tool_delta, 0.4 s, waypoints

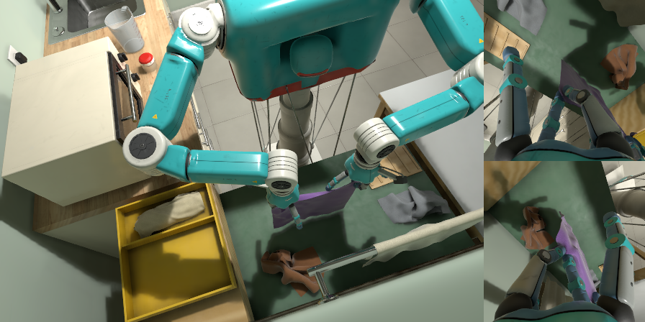R 9 768 267, 1 100 1, 87 -1 50, 0, tips 0 -7 125, 76 0 122, 0 4 127, -75 0 122. L 211 770 319, 0 100 -4, 18 -4 -98, 0, tips 0 6 125, 83 0 119, 0 -7 128, -76 0 122. Base. Camera 1773, -12 88 46, 99 14 0

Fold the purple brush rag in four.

R519505520500500500500t500521487i500500500m500468479r500500500 L498480519500500500500t500476484i502500498m500537475r500500500 B500500500
